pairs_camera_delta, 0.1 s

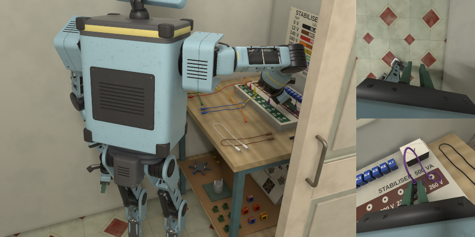R 559 -54 1630, 70 59 40, 7 50 -86, 11. L -390 367 1742, -23 87 44, -14 -48 87, 20. Base. Camera 1682, -2 -86 -52

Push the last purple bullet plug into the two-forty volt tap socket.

R: position x=+0 y=+2 z=+2 rotation rx=+0.1 ry=-0.2 rz=+0.1 grip=-11 | L: position x=+0 y=+0 z=+0 | base forward=+0 left=+0 turn_left=+0.0
